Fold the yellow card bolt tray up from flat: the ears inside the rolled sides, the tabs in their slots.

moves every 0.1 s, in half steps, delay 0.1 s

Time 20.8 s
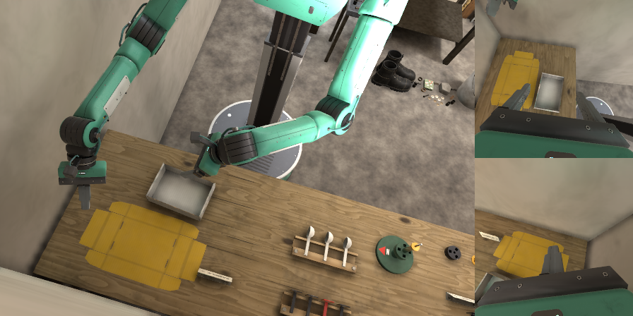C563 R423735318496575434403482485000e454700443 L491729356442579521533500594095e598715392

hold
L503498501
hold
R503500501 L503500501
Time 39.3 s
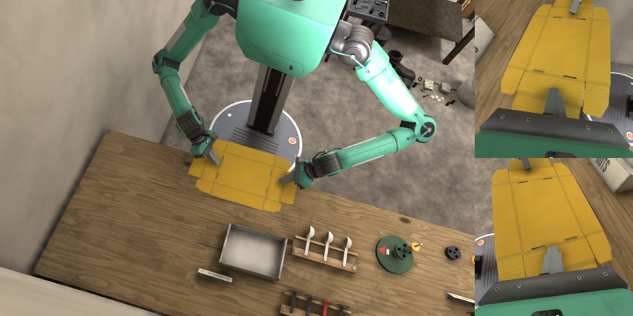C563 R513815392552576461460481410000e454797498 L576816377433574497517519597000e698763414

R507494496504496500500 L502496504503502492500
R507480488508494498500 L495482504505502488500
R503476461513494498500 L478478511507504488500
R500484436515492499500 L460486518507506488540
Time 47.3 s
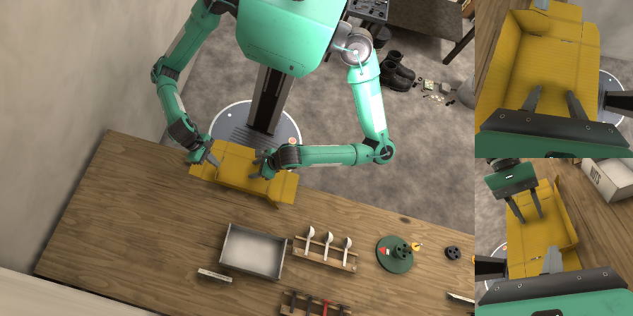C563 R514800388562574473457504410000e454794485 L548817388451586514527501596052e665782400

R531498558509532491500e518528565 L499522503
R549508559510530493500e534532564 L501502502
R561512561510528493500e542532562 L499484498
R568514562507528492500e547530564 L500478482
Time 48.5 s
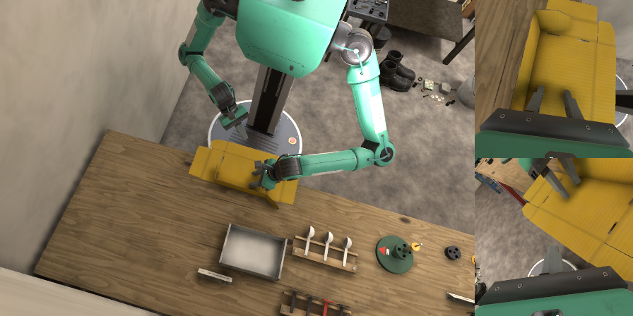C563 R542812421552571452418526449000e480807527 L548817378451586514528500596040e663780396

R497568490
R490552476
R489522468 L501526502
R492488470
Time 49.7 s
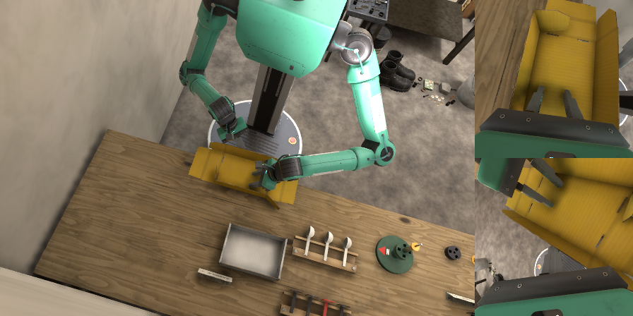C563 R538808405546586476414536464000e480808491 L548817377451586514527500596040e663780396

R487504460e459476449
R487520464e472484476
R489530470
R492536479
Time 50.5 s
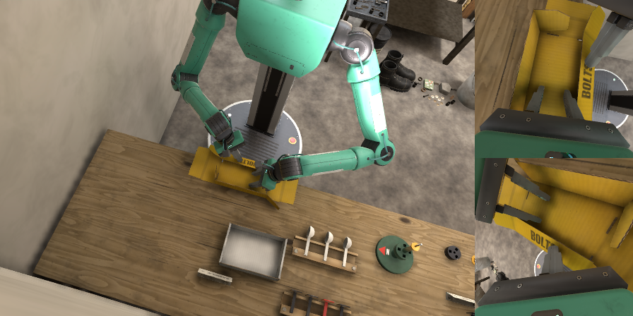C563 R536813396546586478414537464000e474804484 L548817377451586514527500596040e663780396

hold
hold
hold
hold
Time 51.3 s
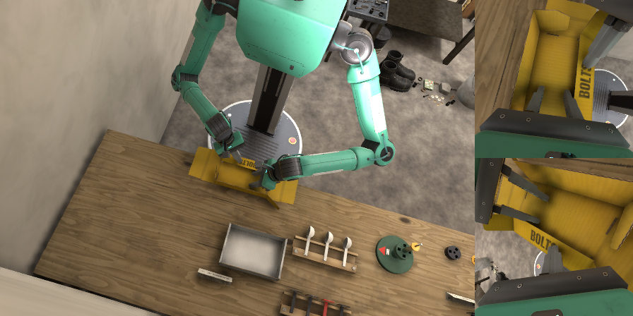C563 R536814395546586478414537464000e475804484 L548817377451586514527500596040e663780396

hold
hold
hold
R499490507
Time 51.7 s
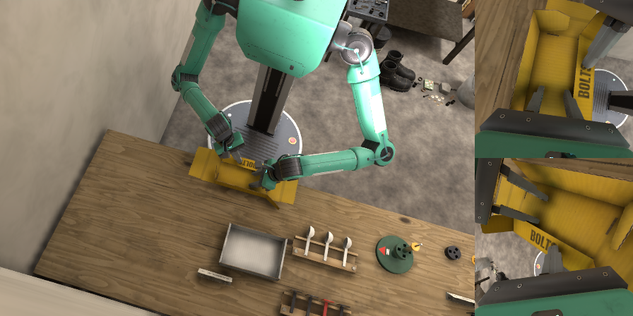C563 R536814395546586478414537464000e475804484 L548817377451586514527500596040e663780396

R503466516
R508460530
R509470540
R498488546499500498500e495506536
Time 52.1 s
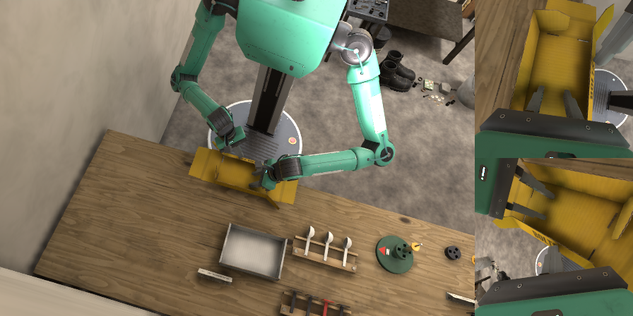C563 R537807401545587479414536465000e474804485 L548817377451586514527500596040e663780396

R484502544496502497500e488506553
R465514542494502496500e474502570
R448518539490502494500e463496583
R428520535487502491500e454488601
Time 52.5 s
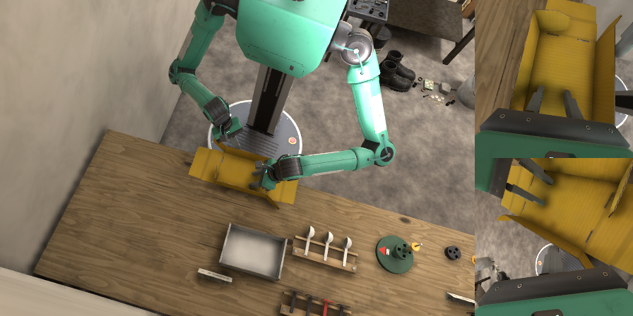C563 R530809410547584474414537464000e469805499 L548817377451586514527500596040e663780396

R416520528486504489500
R420516501487504491500
R436512469488502493500
R453510445
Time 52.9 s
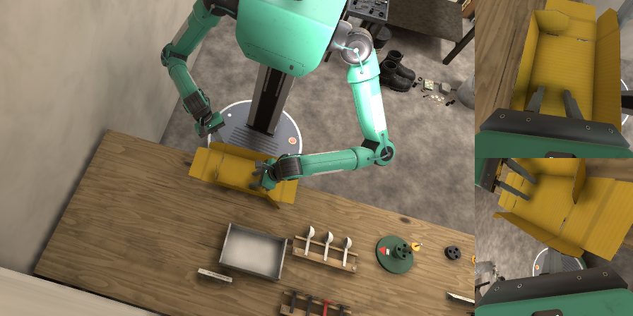C563 R515812410552578465416539462000e460801513 L548817378451586513527501596040e663780397

R476506434
R510494439
R534490452
R553492463e538516450
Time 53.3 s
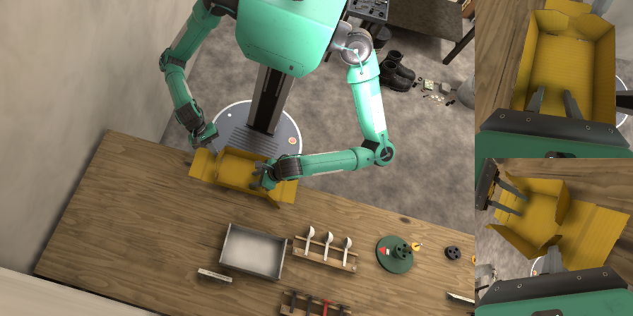C563 R515811398553577465417540462000e462802501 L548817378451586514527500596040e663780396

R560498473
R558502496
R548506516
R529506519
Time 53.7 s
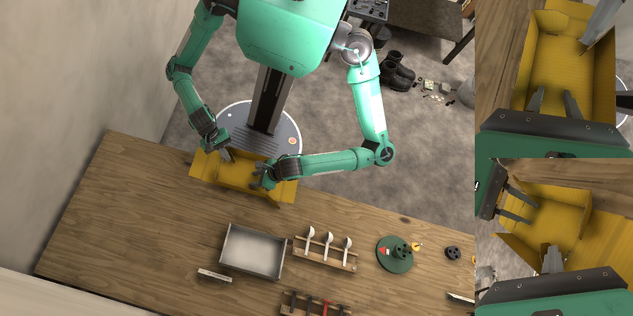C563 R527812396552577464416539462000e469805497 L548817378451586514527500596040e663780396

R505498506
R474482488
R452462484
R450446516
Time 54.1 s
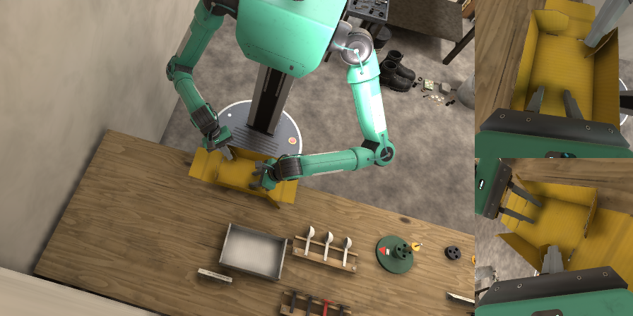C563 R523808395552577464416539462000e466803496 L548817378451586514527500596040e663780396

R462444545
R475476517e487496509
R485510469502502499500
R482504460510512497500
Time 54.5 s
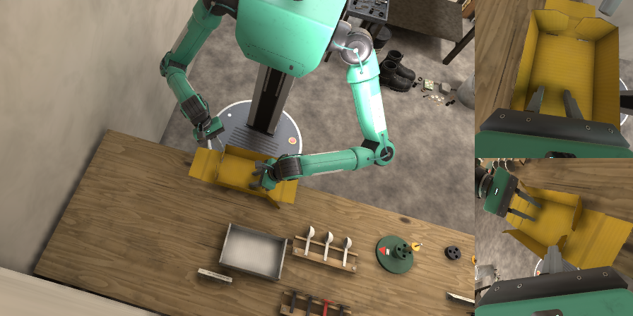C563 R517802397553577464416540463000e463802496 L548817378451586514527500596040e663780396

R467482483517524498500
R443484510521528497500
R424502531522528496500
R416520541522528496500e477492553
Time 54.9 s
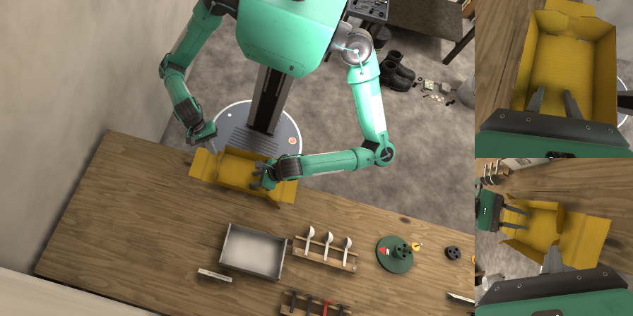C563 R506801398548581466412546485000e459800496 L548817378451586514527500596040e663780396

R416530546521528497500e481494561
R416540548521528497500e482492567
R425544546519526497500e483492562
R452530530513516498500e490494538
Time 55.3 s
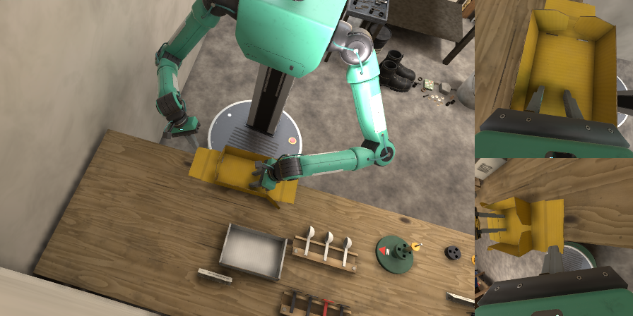C563 R488808408544584469413549510000e455798510 L548817378451586514527500596040e663780396

Re497498513
hold
R502500499
hold
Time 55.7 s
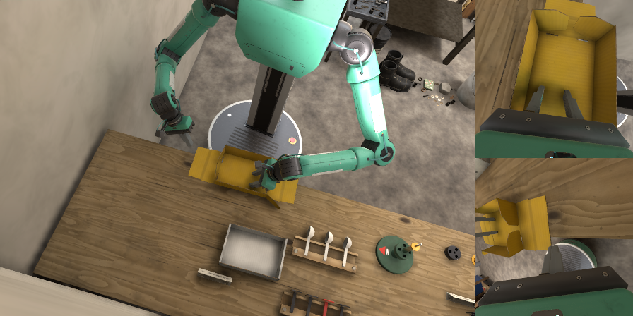C563 R486810409543585470414549513000e455798512 L548817378451586514527500596040e663780396

hold
R497500499
R496500500
R496500500
hold
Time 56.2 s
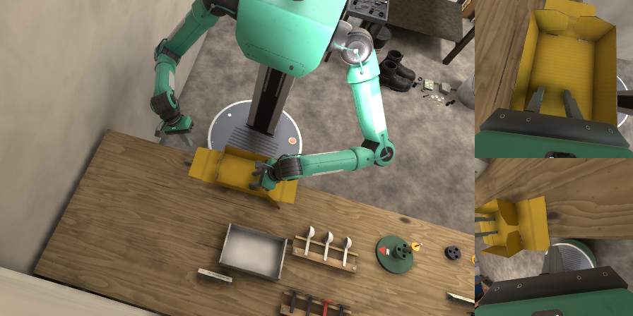C563 R485810409543585470414549513000e455798512 L548817378451586514527500596040e663780396

hold
R504506498
R515540495500496500500
R528576493500494500500
R531584491499496503500
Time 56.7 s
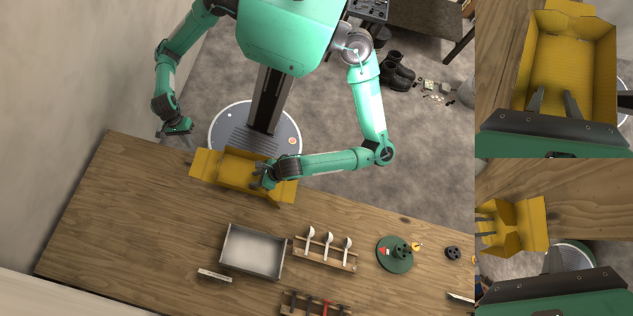C563 R487816408544585471413549511000e457799513 L548817378451586514527500596040e663780396

R532572493500498504500e534520506
R528538493500500504500
R524506495502502504500
R520484495503502505500
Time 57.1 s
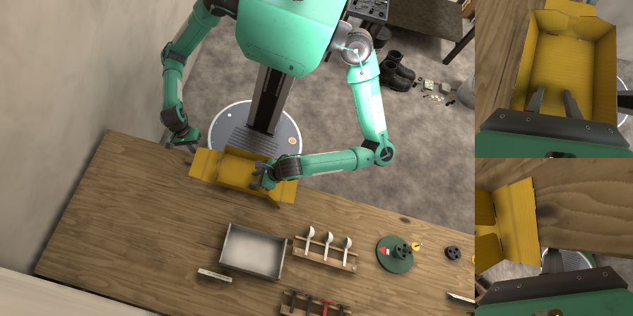C563 R493828407542586471412546510000e462802513 L548817378451586514527500596040e663780396

R524476495504500505500
R538478490508502507500
R546488489513502514500
R539492490516502519500
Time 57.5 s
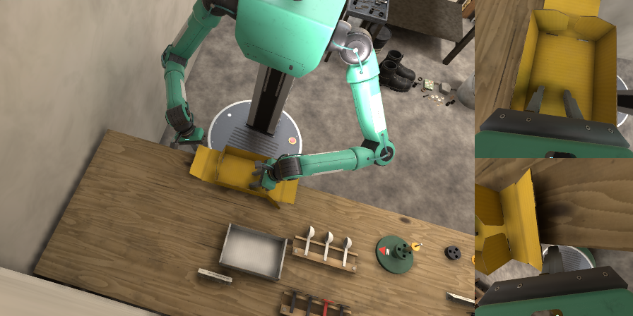C563 R498824406537589474410542514000e464803506 L548817377451586513527500596040e663780396

R531490491513504522500e499496443
R522484494502502513500e480488468
R513476496489498501500e479490499
R509468496484498495500e489494514
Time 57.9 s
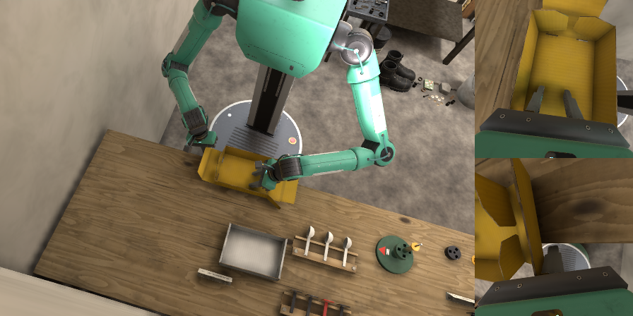C563 R504821404527594478406531517000e461801499 L548817377451586514527500596040e663780396

R509460491484498495500e497498508
R514456478491500504500
R521454465499504516500e496488424
R526456458506508526500e481470393
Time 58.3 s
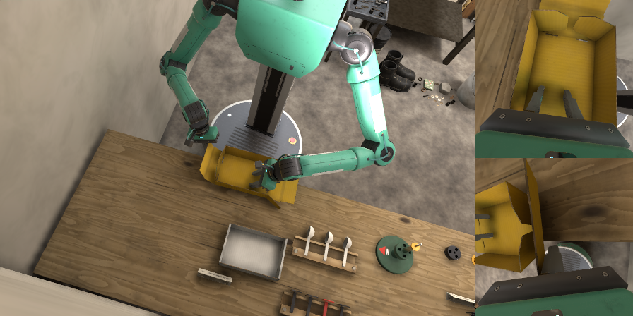C563 R507813401527592470406532514000e461800493 L548817377451586514527500596040e663780396

R524458459507508532500e472454380
R520446463504508531500e471442383
R515432468501508529500e476434387
R517438476500506522500e486438404
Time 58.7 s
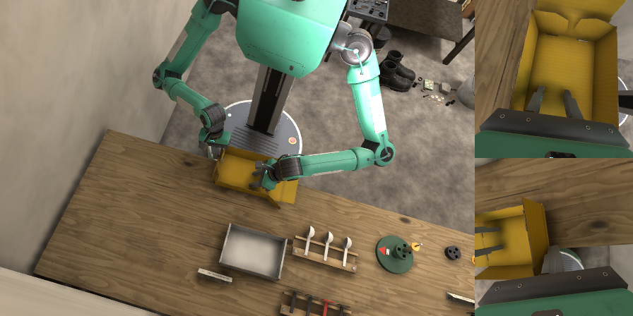C563 R512802393504596472403510521000e456789468 L548817377451586514527500596040e663780396

R525454483502504517500e497448421
R531486487503504512500e506462439
R533512490503504512500e508470452
R526528494502502508500e500476469
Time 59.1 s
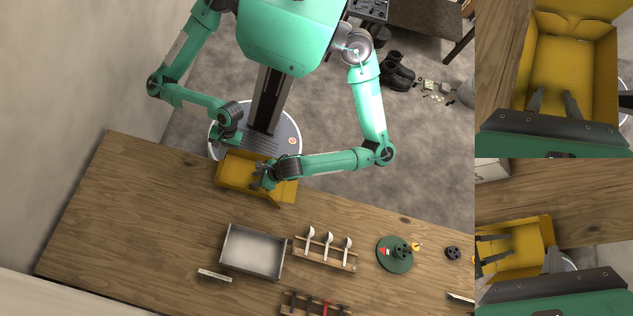C563 R518795389490596474403497524000e456779454 L548817377451586514527500596040e663780396

R516530497502500504500e493478481
R508530498e489484492
R504528500501500497500e487492502
R500524500499498494500e482492509
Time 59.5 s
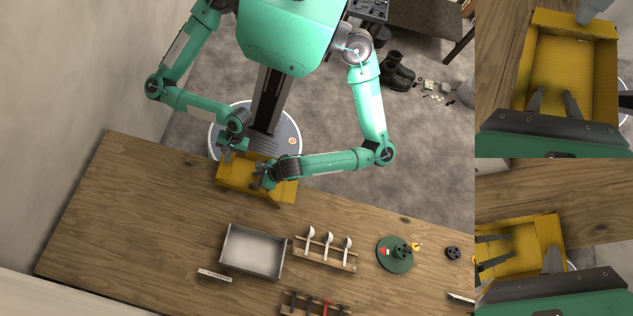C563 R522801388487596475403494525000e454776452 L548817377451586514527500596040e663780396

R498518501498498492500e477492511
R494516501497498490500e476492514
R492520502497496490500e476494519
R492524502e484498517
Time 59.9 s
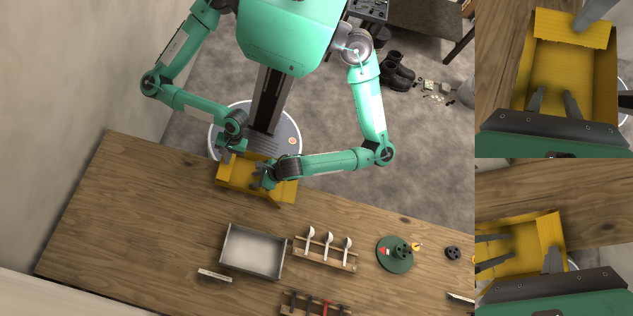C563 R521803388493596473403500524000e450773454 L548817377451586514527500596040e663780396

R492528502
R492528502
hold
hold
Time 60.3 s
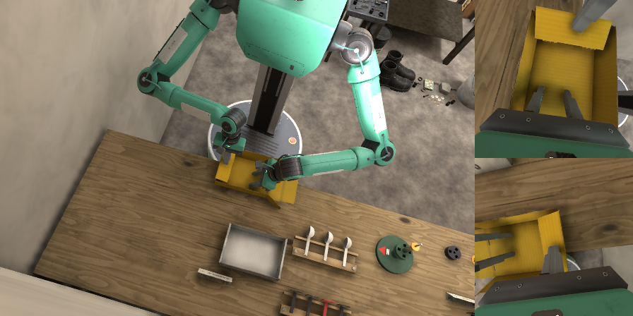C563 R521804388495596472403502522000e449773455 L548817377451586514527500596040e663780396

hold
hold
R494524501
hold
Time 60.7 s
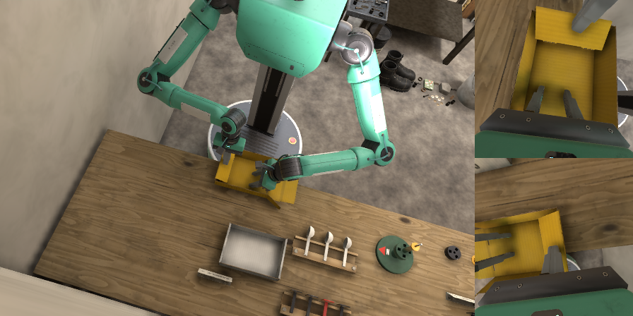C563 R521804388495596472403502522000e449773455 L548817377451586514527500596040e663780396

hold
hold
hold
hold
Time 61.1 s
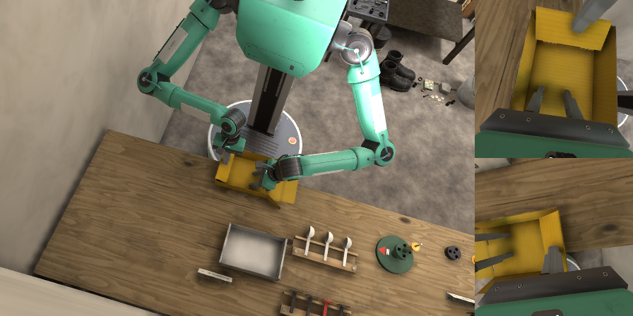C563 R521805388495596472403502522000e449773455 L548817377451586514527500596040e663780396

hold
hold
hold
hold
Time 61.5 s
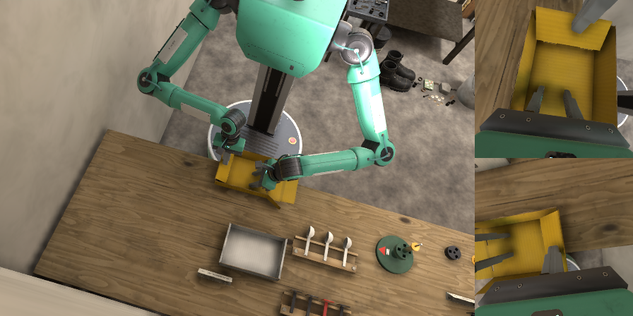C563 R521805388495596472403501522000e449773455 L548817377451586514527500596040e663780396

hold
hold
hold
hold
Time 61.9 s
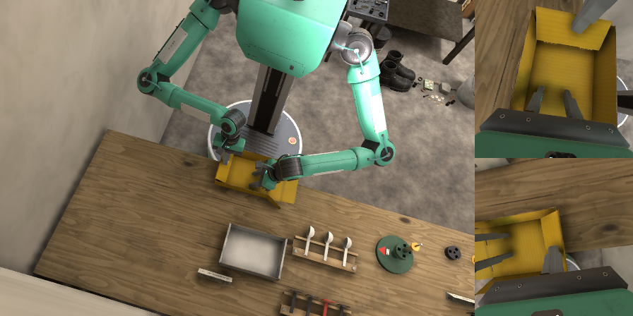C563 R521805388495596472403501522000e449773455 L548817377451586514527500596040e663780396

hold
hold
R501528497504502507500
R505540496504504513500e517496476
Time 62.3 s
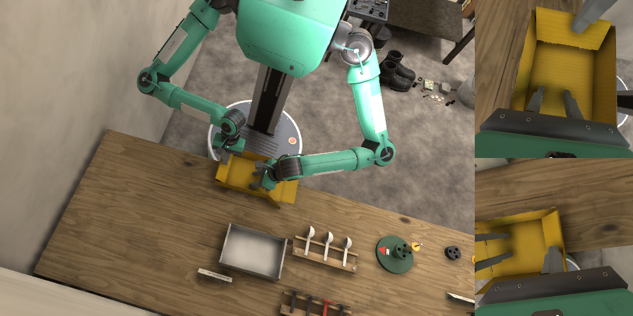C563 R520805388494596472403501523000e450773454 L548817377451586514527500596040e663780396

R503550496507506519500e515482466
R493556499507506519500e509478469
R482542504505506515500e501480479 L502528504
R476526505503504512500e493482490 L504528503
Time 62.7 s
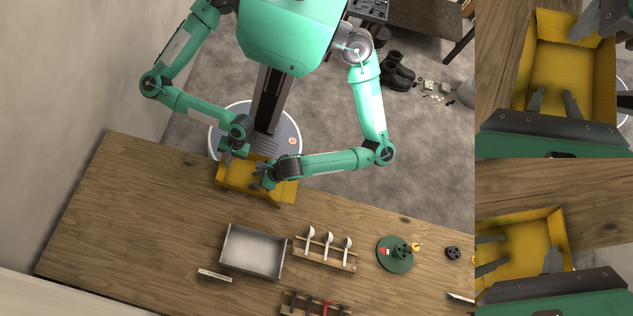C563 R522811388480595476404487526000e452768446 L548817377451586514527500596040e663780396

R477510507e487480495 L508530503
R478502506e482480500 L512532501
R480500505e486486503
hold
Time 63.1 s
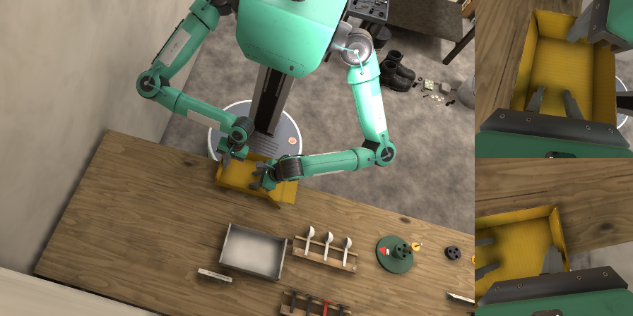C563 R519812388478595477405485527000e450764445 L548817377450585514527500596040e664780397

hold
hold
hold
R488494503
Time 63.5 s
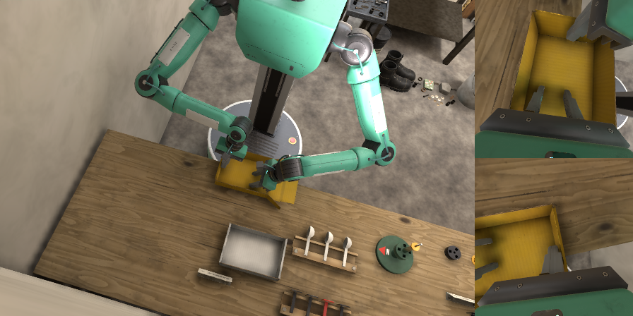C563 R519812388478595477405485527000e449764445 L548817377449585514527500596040e664780397

R492482502500500496500
R494468501497498490500
R490472503497498488500
R487488502497496490500
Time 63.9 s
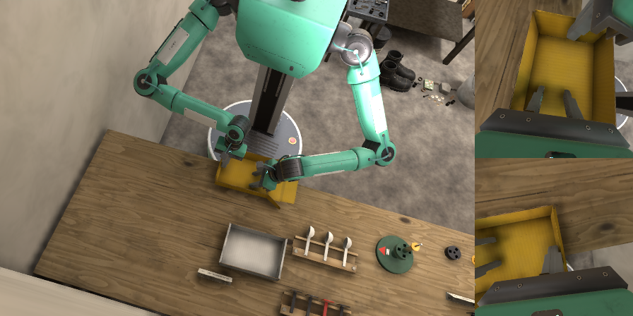C563 R519809388484596475404491526000e446764448 L548817377449585514527500596040e664780397

R490504503499498494500
R492514502499500498500
R492524502
R489532501
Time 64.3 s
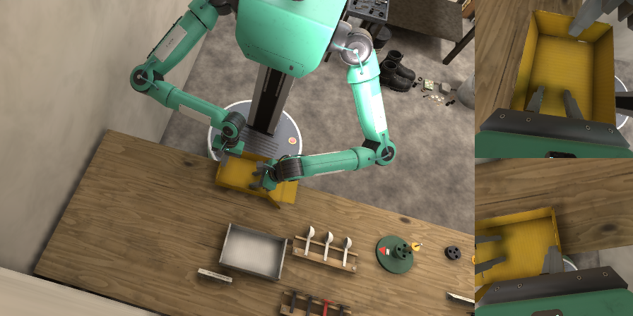C563 R519809388491596473403498524000e445764451 L548817377449585514527500596040e664780397

R489528501
hold
hold
R497506499499498494500 L508496503
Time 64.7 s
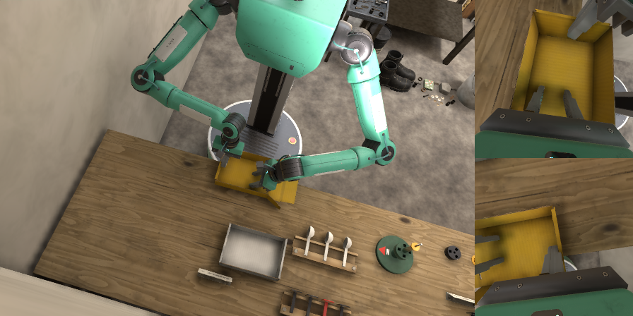C563 R519811388490596473403497524000e445765450 L548817377449585514527500596040e664780397

R505494497497496484500 L507460501497500495500
R523496489495492476500 L508424485501494511500
R541502484492490470500 L516410465504488522460
R547512482492492470500 L524436439506486526500
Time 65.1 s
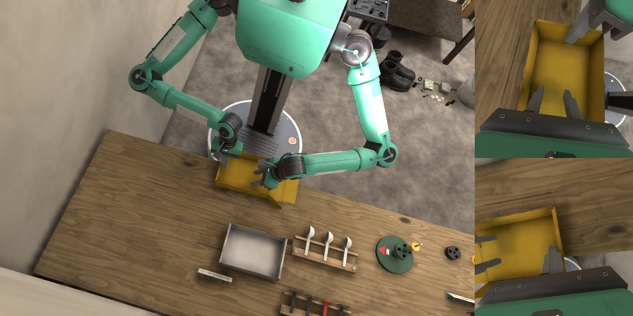C563 R522810386503596472402509520000e443766454 L550807375446583513524500597040e668776396

R540522482492494475500 L522470418505490524500
R525532488495496485500 L517500412503494514500
R511546495498498492500 L513522422
R505560497 L509548451
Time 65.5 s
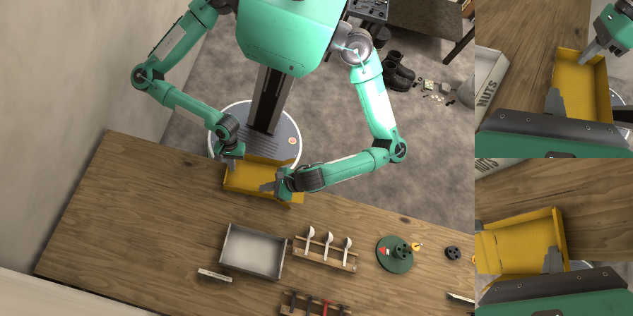C563 R528810384517593468404524516000e444769456 L554801359434575512518500598000e670774396

R505554496 L513566476
R503526501 L536552491
R502528504 L563532492
L576514505
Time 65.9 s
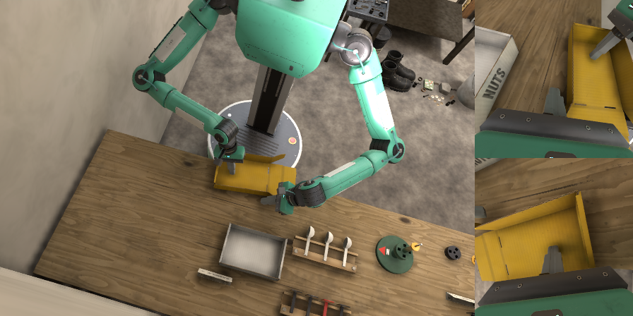C563 R529816383519593467404525515000e445771457 L560812353434575512517500598000e674774399

R502528504503500501500 L571508527e564482540
L541502547
L505498555
L475494554
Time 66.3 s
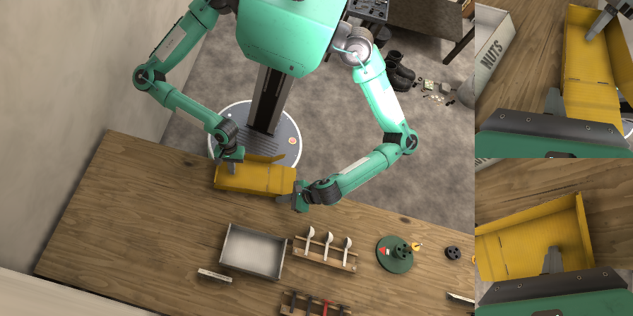C563 R529816383519593467404525515000e445771457 L572814360434574511517500599000e685772406

L460492551
L449494541
L445498529
L444502503
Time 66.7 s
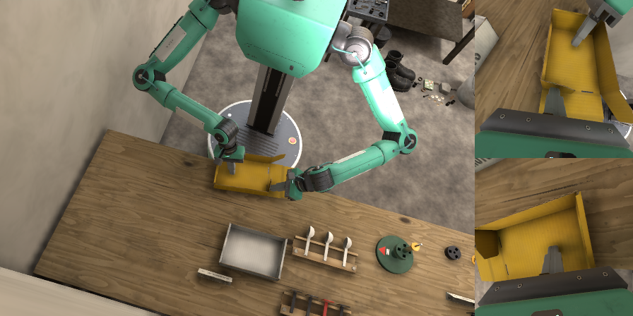C563 R529816383519593467404525515000e445771457 L563813369434575511517500599000e680775405

L450506480
L470504479
L493498495501498502500
L526480516507486501500
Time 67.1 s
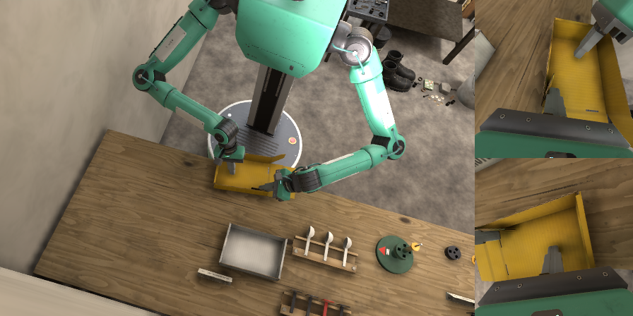C563 R529816383519593467404525515000e445771457 L555813367434575512517500598000e674778403

L550464529514476497500
L560452517519470497500
L555450504519468497500
L540462523519470497500
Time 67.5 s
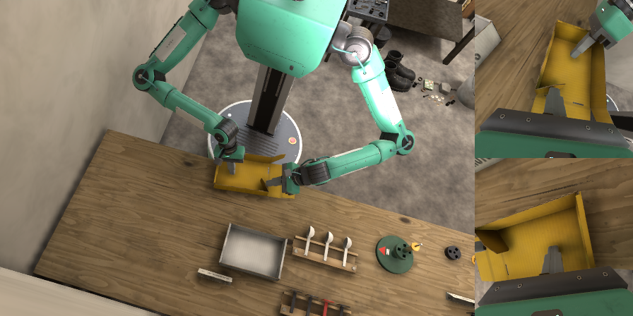C563 R529816383519593467404525515000e445771457 L565805370433574507499490599000e686771407

L521478552519470497500
L509490564519470497500
L505498564519470497500
L502502564520468499500
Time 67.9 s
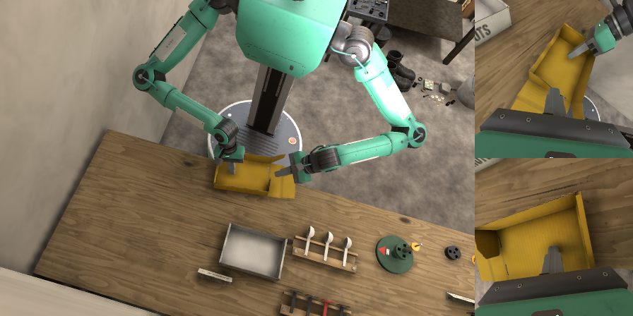C563 R529816383519593467404525515000e445771457 L569801381434575502476477594000e692769413

L500500563520468499500
L499500561519470497500
L498502555516474497500
L499502547513478498500
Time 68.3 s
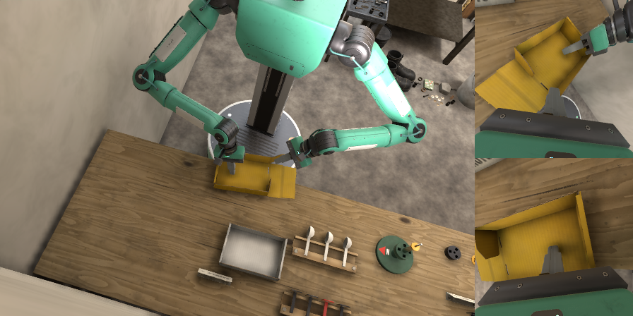C563 R529816383519593467404525515000e445771457 L569801394435576497455465582000e693773420

L499508538511482499500
L502540526
L507570514
L532562502
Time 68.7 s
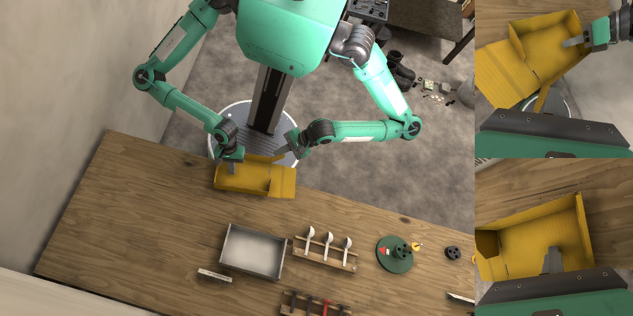C563 R529816383519593467404525515000e444771457 L569806401436576495447460575000e694776427

L556548486
L558534454
L547530428
L525526414
